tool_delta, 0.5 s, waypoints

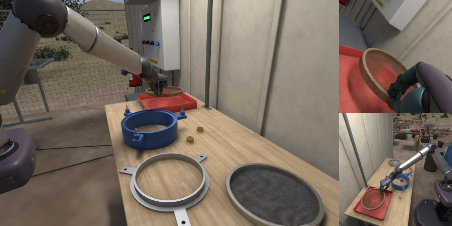R -67 269 901, 11 94 32, 31 -34 89, 0, tips 15 40 122, 24 54 126, 6 55 126, -10 43 56, -22 42 51. Base. Camera 1162, -2 39 92, 100 4 0

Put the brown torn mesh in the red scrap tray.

R501498515499499502500t509541474i492470482m498472479r500500500l500500500 B500500500
